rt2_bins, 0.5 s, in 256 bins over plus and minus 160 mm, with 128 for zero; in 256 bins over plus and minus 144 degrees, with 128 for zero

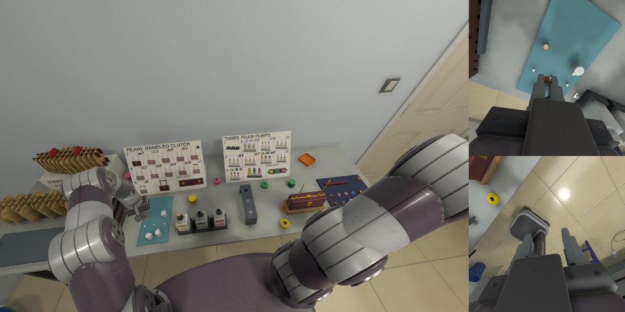R 113 -492 302, 0 -1 -100, -64 -76 0, 53. L 488 321 95, 0 0 -100, 17 -99 0, 11. Base. Camera 20 -19 914, 67 -17 -73, -24 -97 0

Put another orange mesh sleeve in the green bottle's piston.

0 128 128 128 128 128 128 112 109 64 182 128 128 128 232 128 128 128
